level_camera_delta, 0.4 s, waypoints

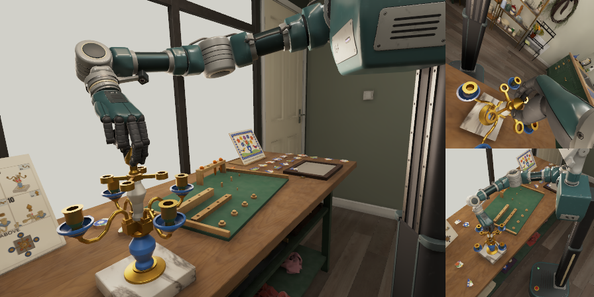R -189 104 489, 0 100 0, 71 0 -70, 24, tips 15 26 125, 24 65 126, 6 66 126, -10 40 66, -22 39 59. Base. Camera 399, -1 19 98, 100 4 0

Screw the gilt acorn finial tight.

R499501501500500500484t502517494i499495497m500494496r500500496l501501497 B500500500
